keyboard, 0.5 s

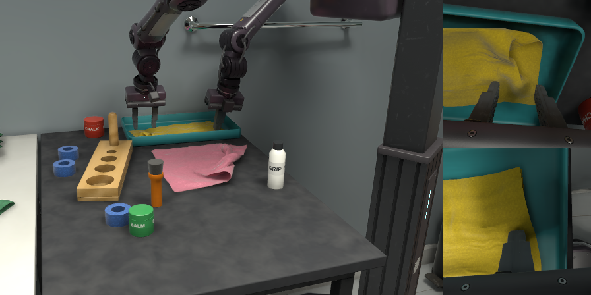R -3 466 1462, -22 95 20, 93 13 35, 0. L -223 442 1391, -9 96 26, -95 0 -32, 44. Base. Camera 487, 1 35 94, 100 -2 0

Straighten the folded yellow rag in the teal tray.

L> a2 f19 w2 k1 x14
